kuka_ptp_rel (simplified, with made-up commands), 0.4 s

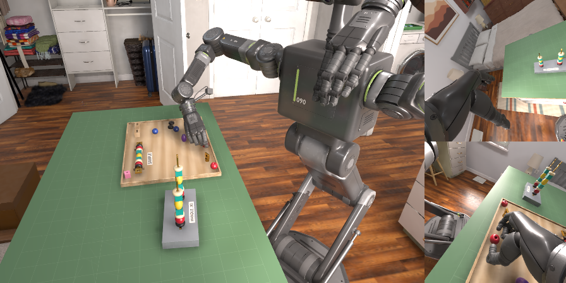R joints 58 96 -85 118 126 -50 -58, 244 -331 21, -27 15 -95, 49 87 0, 22, tips 16 21 107, 17 73 108, 6 43 74, -10 40 66, -22 39 60. L joints 132 54 -76 112 98 -105 60, 361 217 439, 0 0 -100, -100 0 0, 96, tips 15 12 123, 21 -106 124, 4 -106 125, -13 -107 122, -28 -104 102. Torso joints 314. Base. Camera 887 484 643, -55 -66 -51, -77 64 0

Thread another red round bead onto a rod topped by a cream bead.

R: PTP_REL {A1 -0.71, A2 -0.74, A3 -0.61, A4 -0.63, A5 -0.07, A6 1.03, A7 -0.78}
R: GRIP(21.9)
